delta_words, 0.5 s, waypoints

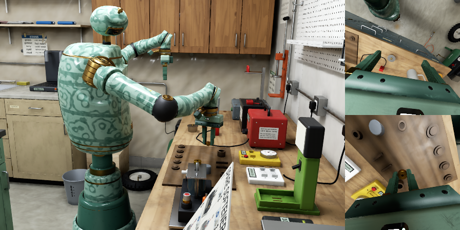R 160 444 1316, 0 100 0, -89 1 46, 23. L -41 232 1830, 0 100 0, -4 0 100, 110. Base. Camera 542, 0 24 97, 100 -1 0

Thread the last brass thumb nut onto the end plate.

R left 15 up 21 near 76 ccw 21 close 10 L right 0 tipaway 0 B500500500
